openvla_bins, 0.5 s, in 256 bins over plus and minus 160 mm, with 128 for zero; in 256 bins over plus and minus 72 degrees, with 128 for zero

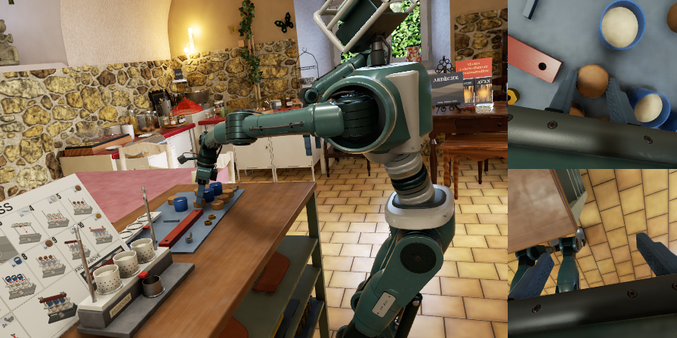R 236 -79 1639, 13 96 25, 43 -28 86, 110. L -190 104 1458, -20 95 24, -2 -25 97, 39. Base. Camera 1341, -13 -96 -25

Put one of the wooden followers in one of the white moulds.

128 128 128 128 128 128 255 106 97 69 126 115 124 76 128 128 128
